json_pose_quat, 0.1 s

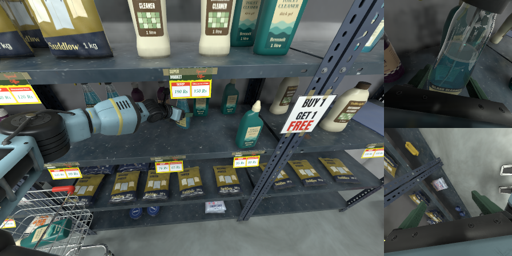R 273 -331 649, 49 20 -85, -87 9 -48, 110. L 774 163 978, 78 -41 -47, -46 -89 1, 79. Base. Head 10 39. Camera 176 15 1371, 76 14 -63, 17 -98 0
{"right": {"position": [0.273, -0.331, 0.649], "rotation": [0.256, -0.666, 0.693, -0.102], "gripper": 0.110}, "left": {"position": [0.774, 0.163, 0.978], "rotation": [0.128, 0.832, -0.201, 0.501], "gripper": 0.079}, "base": [0.000, 0.000, 0.000], "head": [0.175, 0.681]}

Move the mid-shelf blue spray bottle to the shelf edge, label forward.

{"right": {"position": [0.272, -0.332, 0.649]}, "left": {"position": [0.774, 0.164, 0.995], "gripper": 0.059}}
